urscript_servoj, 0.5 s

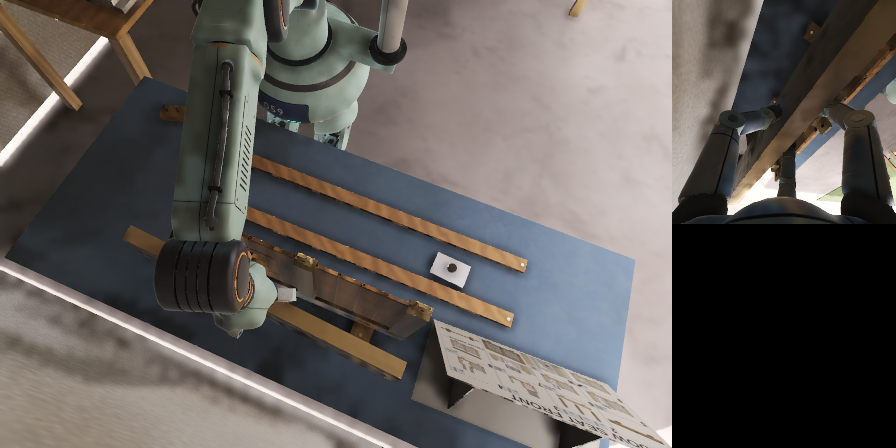R joints -19 45 50 0 84 -157, 586 215 373, -10 1 -99, -99 6 10, 42, tips 0 -11 145, 28 26 147, -28 26 147. Torso joints 300. Base. Camera 670 363 1026, -36 -12 -92, -38 93 3
servoj([-0.3373, 0.7937, 0.8726, 0.0071, 1.4654, -2.7479])
rq_move(179)
set_thumb([0.000, -0.011, 0.145])
set_index([0.028, 0.026, 0.147])
set_middle([-0.028, 0.026, 0.147])
set_torso([0.300])
set_base([0.000, 0.000, 0.0000])

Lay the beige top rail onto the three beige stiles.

servoj([-0.3622, 0.5453, 1.2071, 0.0595, 1.3580, -2.2096])
rq_move(207)
set_thumb([0.000, 0.005, 0.136])
set_index([0.028, 0.016, 0.147])
set_middle([-0.028, 0.016, 0.147])
